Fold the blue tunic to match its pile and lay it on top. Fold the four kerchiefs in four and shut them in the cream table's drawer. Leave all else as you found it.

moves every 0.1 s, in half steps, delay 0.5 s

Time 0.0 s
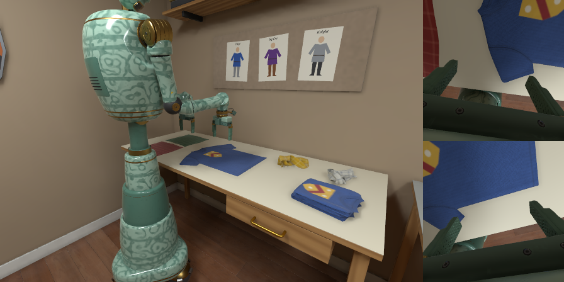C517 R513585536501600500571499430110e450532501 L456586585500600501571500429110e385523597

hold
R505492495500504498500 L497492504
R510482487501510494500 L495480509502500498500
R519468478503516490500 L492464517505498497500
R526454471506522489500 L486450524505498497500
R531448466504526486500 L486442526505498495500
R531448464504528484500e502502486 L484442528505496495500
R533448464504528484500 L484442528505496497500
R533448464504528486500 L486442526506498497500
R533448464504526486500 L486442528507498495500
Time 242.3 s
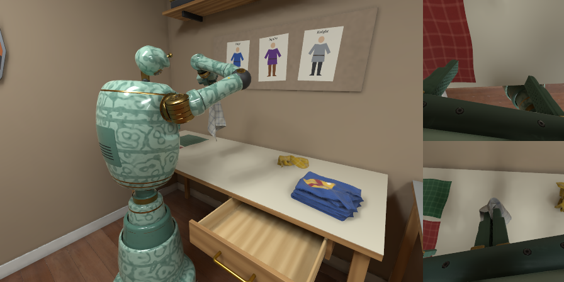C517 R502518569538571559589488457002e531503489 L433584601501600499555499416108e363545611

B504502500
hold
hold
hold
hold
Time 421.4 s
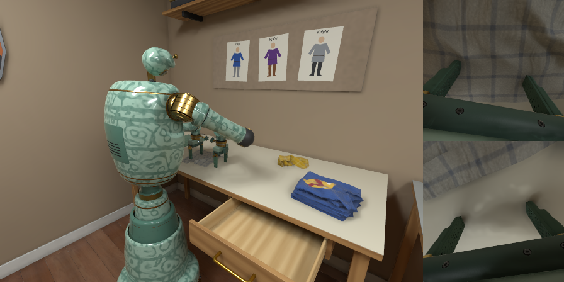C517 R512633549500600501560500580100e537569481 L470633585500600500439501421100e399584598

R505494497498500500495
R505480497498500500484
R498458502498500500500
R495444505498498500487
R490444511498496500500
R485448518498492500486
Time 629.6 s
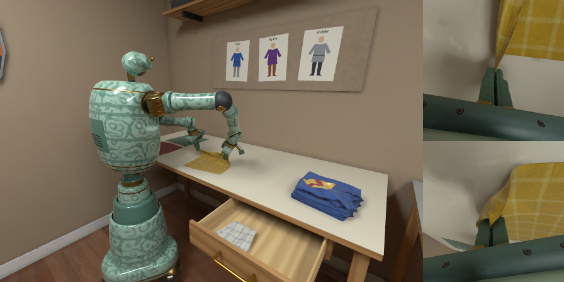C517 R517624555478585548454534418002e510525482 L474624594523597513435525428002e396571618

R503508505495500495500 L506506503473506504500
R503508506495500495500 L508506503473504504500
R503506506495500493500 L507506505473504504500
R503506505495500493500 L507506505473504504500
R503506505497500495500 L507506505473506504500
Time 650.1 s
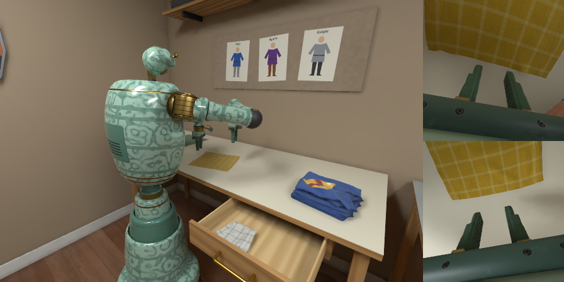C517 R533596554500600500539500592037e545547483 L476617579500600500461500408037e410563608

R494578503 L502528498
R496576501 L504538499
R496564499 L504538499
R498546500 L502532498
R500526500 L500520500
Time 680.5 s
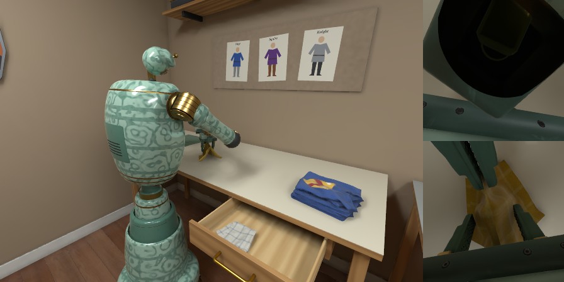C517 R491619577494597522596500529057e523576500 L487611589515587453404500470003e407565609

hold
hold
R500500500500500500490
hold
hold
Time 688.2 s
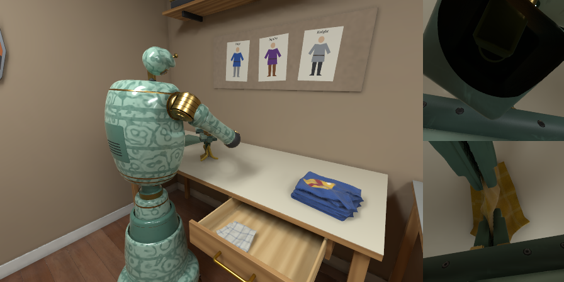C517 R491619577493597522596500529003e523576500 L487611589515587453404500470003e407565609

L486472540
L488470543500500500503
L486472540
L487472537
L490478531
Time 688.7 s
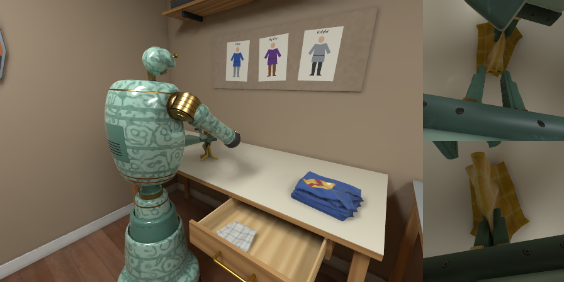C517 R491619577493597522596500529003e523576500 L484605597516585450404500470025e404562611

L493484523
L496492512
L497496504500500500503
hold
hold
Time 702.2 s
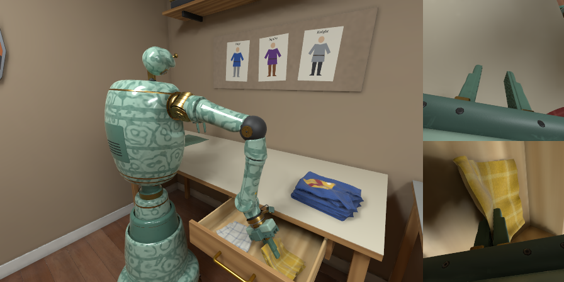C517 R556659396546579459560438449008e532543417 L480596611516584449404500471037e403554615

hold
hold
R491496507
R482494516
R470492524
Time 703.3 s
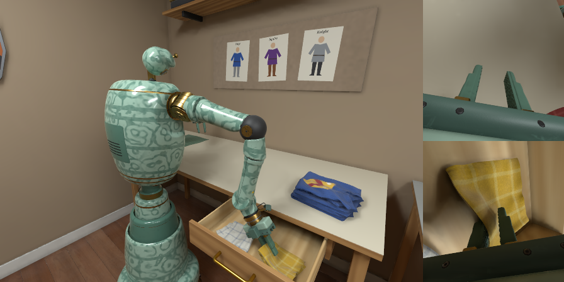C517 R552658399546579459560438449016e532543417 L480596611516584449404500471037e403554615

R494452501507500509506
R499448496509500509500e472436468 Le500502500
R501450492509502509511e470436472
R502454484508502515500e467436475
R505458478509502519511
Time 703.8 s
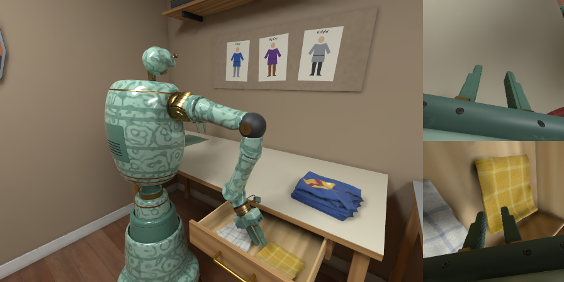C517 R543652407545580461560440447025e529536412 L480596611516584449404500471037e403554615

R508460473509502521500
R508460473511504522512
R508460473511504522500
R508458473509502521505
R507466479508502517500
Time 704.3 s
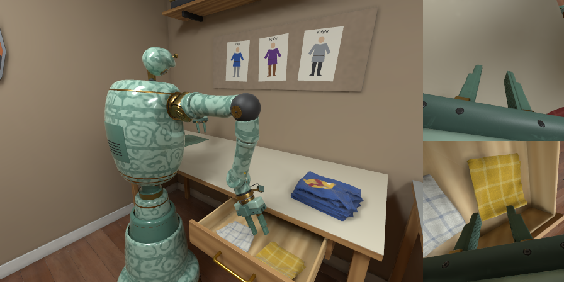C517 R543640405536587466565450443042e522522406 L480596611516584449404500471037e403554615

R508476487507502511500
R505488495
hold
hold
hold
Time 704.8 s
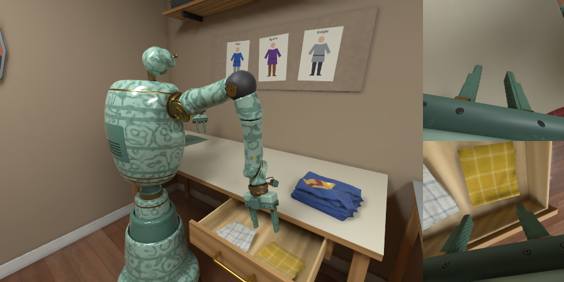C517 R545629398516595474572470437070e520506408 L480596611516584449404500471037e403554615

hold
R505488511504498503497 L486504500506496501500
R509474523506496503500 L472508500512492502500
R511464534508496503494 L460510500514488502500
R516460541510494503500e519460551 L456510500516486502500
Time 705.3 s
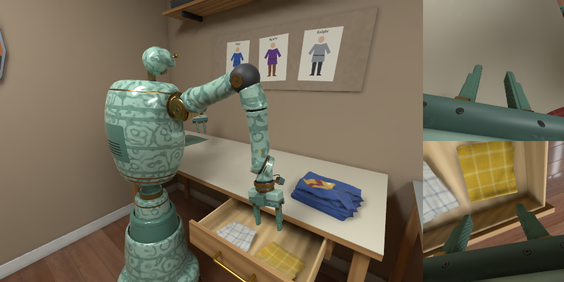C517 R546625396511596476573476436070e523502413 L480596611516584449404500471037e403554615

R522458545510494503494e490464517 L451512501518484503500
R523452552512494504500 L443514500520484503500
R518448559516492504495 L437514499522482503500
R513450566515490506500 L439514500522480505500
R510458572511490506500 L443516500519482507500
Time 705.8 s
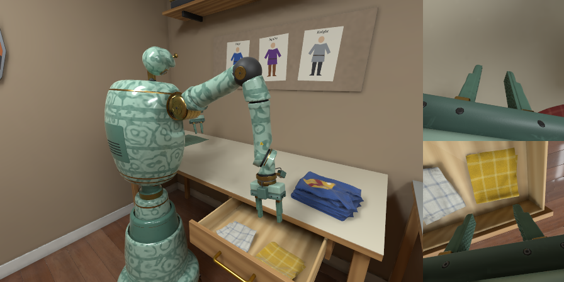C517 R549619403509598482575481437061e526495422 L472598611518590460407502463037e392556617

R506468576505488505500 L452516497513486508500
R500474583504488503495 L454514496507488509500
R494478588504488503500 L456514494505488511500
R489482591504486503500 L458514494505488511500
R489484589504486503500 L462512495505488509500
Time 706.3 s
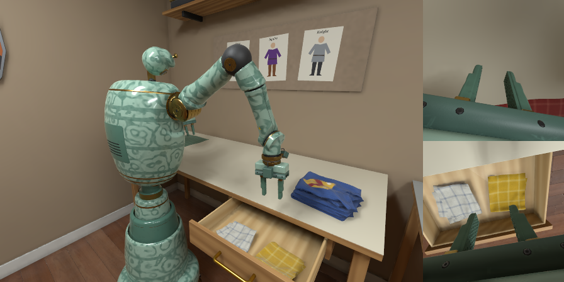C517 R554605420506600493581491442050e516488416 L456602612520596482415508448037e373556618

R489484591503486505496e519488537 L461512492505488509500
R489482591501486504500e521490537 L461514492505488511500
R489482589502488502500e520494533 L460514494507488511500
R489484591504488503500e520498533 L459514492507488509500
R489484589504486503496e519500535 L458512494505488509500
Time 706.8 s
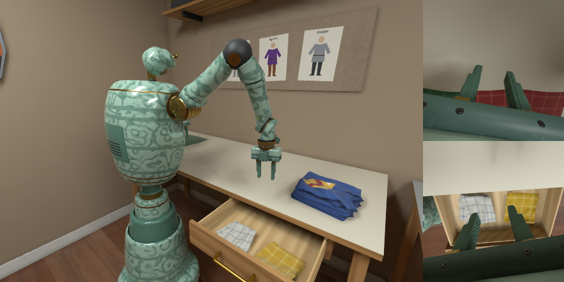C517 R552600444504600496588494453045e519483424 L445606610514599490421505438037e365554617

R489482591504486503500e519502537 L461512492505488511500
R490484583503488505500 L464512495505488509500
R493488568504490503500e518512517 L470508496505490507500
R496490546504494503500e514516500 L478506495503494506500
R497494520e509512495 L490502497
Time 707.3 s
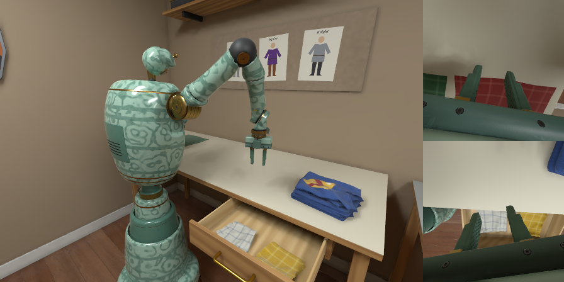C517 R549595469502600498593497465037e525481435 L434610608506600497429502430037e358553616

R501498506e503506496
Re500502498
hold
hold
R499502496
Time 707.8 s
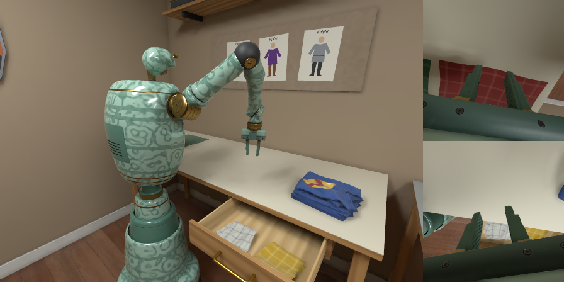C517 R547592484499600500596500472037e528483440 L427612607500600500434500425037e355552615

R501502496e502508488
R501502494502500500500e501516476
R501506492506500503500e503524466
R499510492507500505500e504532460
R497514494507500505500e504542454 L498500498
R494518497507498505500e505556450
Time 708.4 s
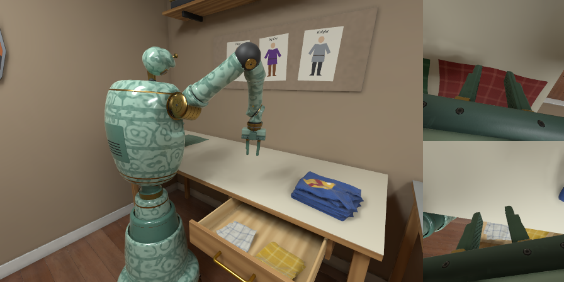C517 R547592485499600500596501472037e529484440 L427612607500600500434500425037e355552615

R490522501509496507500e505564450
R487528506511494510500e505576450
R483532518513492510500e508588457
R477536531515488510500e509598465
R472538542515482508500e511606479
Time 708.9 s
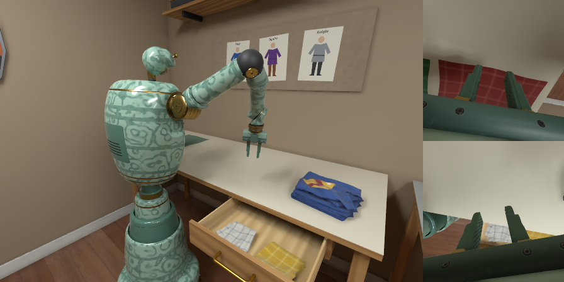C517 R547595483496600506596506472037e530495427 L427612607500600500434500425037e355552615

R464538557515478508500e515620496 L500500500
R459534573515474506500
R455530591516468504500
R449522602516464502500e520616559
R446512614518460499500e521602580
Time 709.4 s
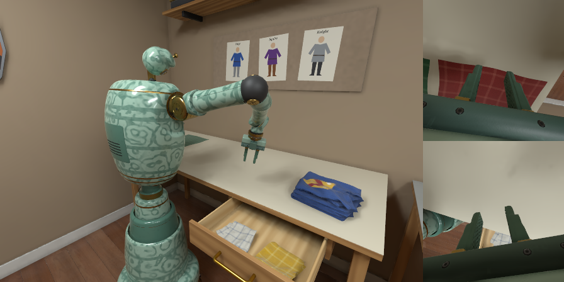C517 R543604488486598517597517482037e532520417 L427612607500600500434500425037e355552615

R439504621517460496500e521590598
R423500618510466503500e516578613
R409498612501474508500e512560627
R400494605497476508500e507542636
R400486597495474503500e501524639
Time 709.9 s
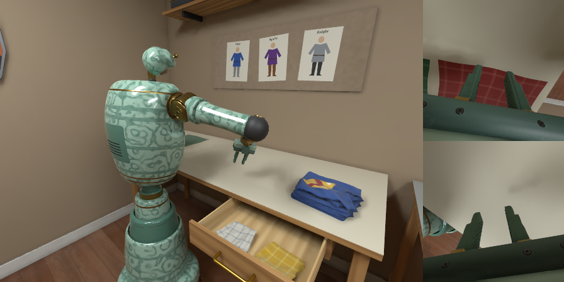C517 R532611508476594524597523509037e536547424 L427612607500600500434500425037e355552615

R405482584494472497500e495506637
R411478572493470491500e489490634
R418476563494472485500e482478629
R428476552495474479500e476470616
R438478542495476477500e471464605
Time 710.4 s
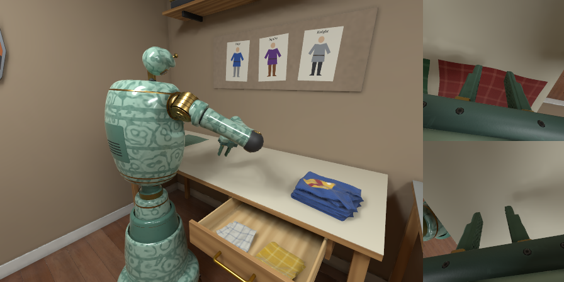C517 R508611542464591519587525542037e540567465 L427612607500600500434500425037e355552615

R447480535497478477500e469460591
R456482528497482477500
R464484523499484478500
R473486518501486480500
R480488513501490482500
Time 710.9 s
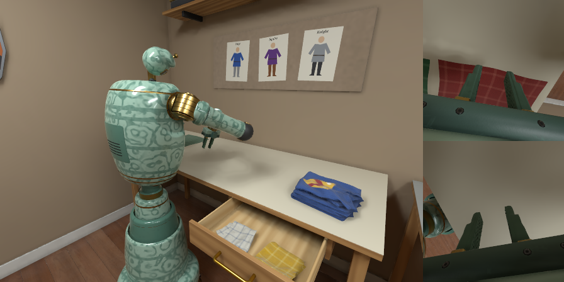C517 R485606560474596504576518562037e534560499 L427612607500600500434500425037e355552615

R486492510500492486500
R491494507501494492500
R496496501501498496500
hold
hold
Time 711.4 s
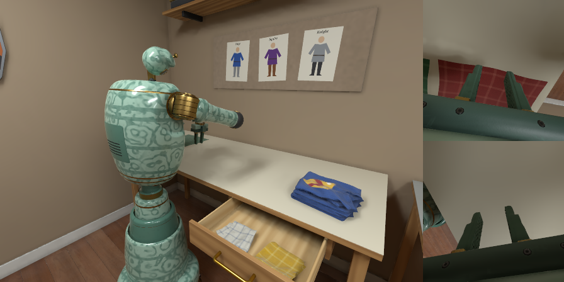C517 R475602567494600500568504574037e526551515 L427612607500600500434500425037e355552615

hold
B500504500
B499511500
B498520499
B498527499
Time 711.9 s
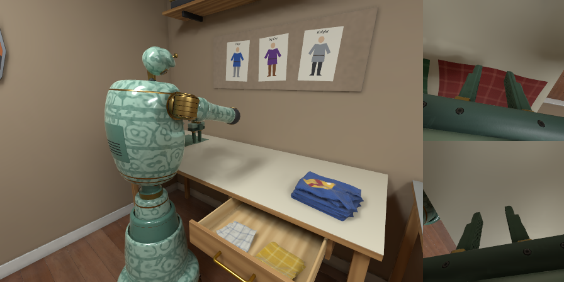C517 R473601569500600500565500576037e524549518 L427612607500600500434500425037e355552615

B497534500
B497540500
B497545499
B496548499
B496549499
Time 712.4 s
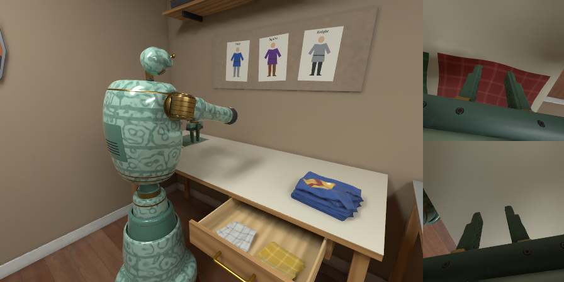C517 R467601573500600500566500575037e518549522 L421612612500600500434500425037e349552620

B496549499
B496548499
B496545499
B497540499
B497534499
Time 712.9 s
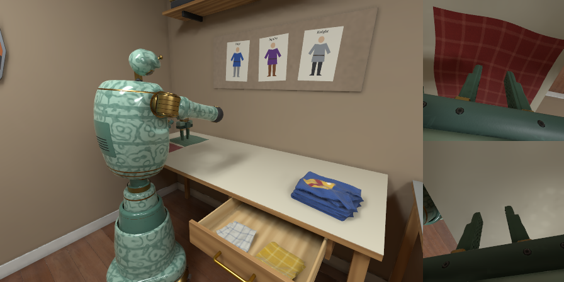C517 R450601586500600500566500575037e503549534 L404612625500600500434500425037e334552632

B498527500
B499520500
B499511500
hold
hold
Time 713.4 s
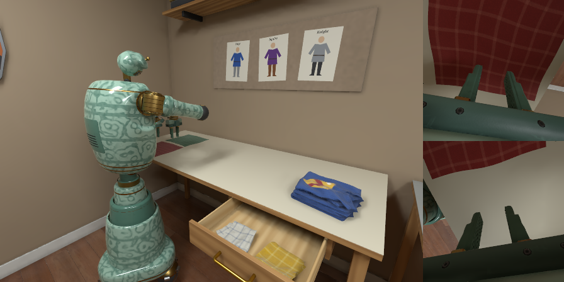C517 R430601601500600500566500575037e482549549 L384612640500600500434500425037e314552647

hold
hold
hold
hold
hold
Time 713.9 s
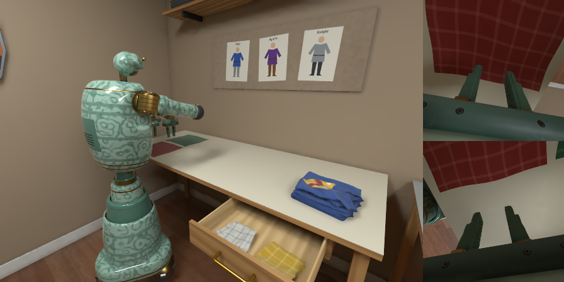C517 R425601605500600500566500575037e475549554 L379612644500600500434500425037e307552652

R482532514 L480510515
R464564529 L461522531
R455576534 L452526538
R459572533 L455522534
R475544519 L473512520
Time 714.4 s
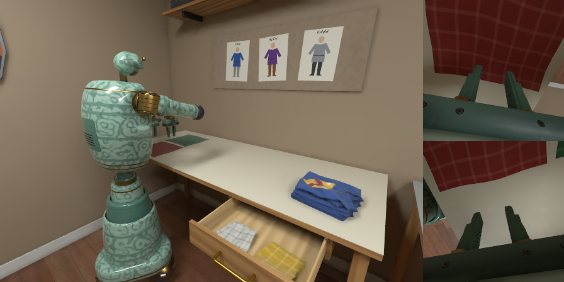C517 R425601605500600500566500575037e475549554 L379612644500600500434500425037e307552652

R491514505
hold
hold
R500524500502498500500 L498526500500498500500
R500550500 L496552499500496500500
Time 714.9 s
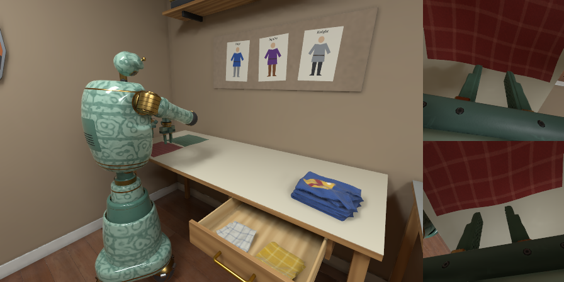C517 R415617613500600499566501575037e463560559 L369618652500600500434500425037e297550649

R500560500 L498560500
R498554500500498500500 L498554500502498498500
R498532498 L498534498
R498510498502498500500 L498510500500498500500
hold
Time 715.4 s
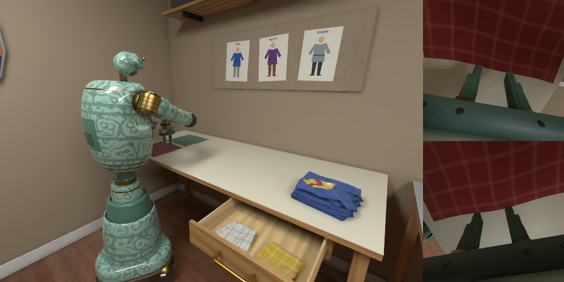C517 R415623613500600500566500576037e462564558 L368623652500600500435500424037e298552649

hold
hold
R500502500 L498502498
R500504498 L500504498
R500504498 L500504500
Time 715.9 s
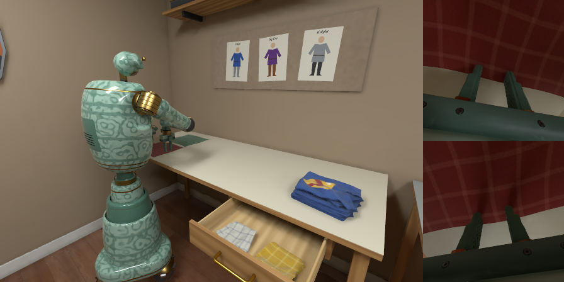C517 R415631613500600501564500576037e460569556 L368631652500600500436500423037e299555648

R500504500 L500504500
R500504500 L500504500
R498504500 L500504500
L498504498
R500504498500500500492 L498504498500500500493
hold
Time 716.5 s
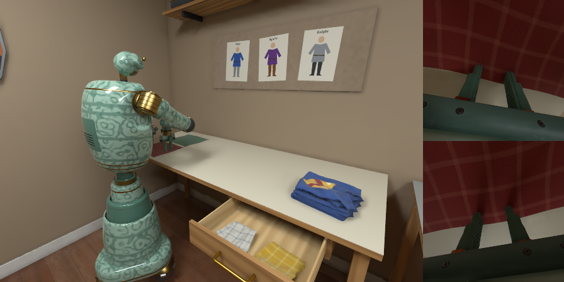C517 R415632612500600501564500576037e460569556 L368632652500600500436500423037e299556648

hold
L500504500
R500504500500500500494 L500504500500500500493
hold
R500504500500500500494 L500504500500500500494
